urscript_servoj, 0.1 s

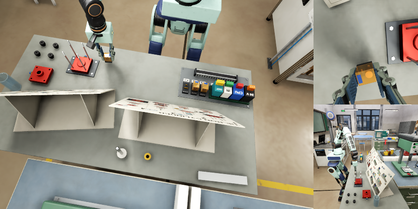R joints 41 37 -6 113 7 30 -60, 339 -324 62, -1 -1 -100, 15 -99 0, 33. Torso joints 384. Base. Camera 846 -40 778, -39 -1 -92, -16 99 5
servoj([0.7099, 0.6405, -0.1132, 1.9755, 0.1151, 0.5318, -1.0542])
rq_move(195)
set_torso([0.384])
set_base([0.000, 0.000, 0.0000])

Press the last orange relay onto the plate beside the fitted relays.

servoj([0.6463, 0.5522, -0.0931, 2.0581, 0.0786, 0.5346, -1.0609])
rq_move(254)
set_base([0.000, 0.000, 0.0001])
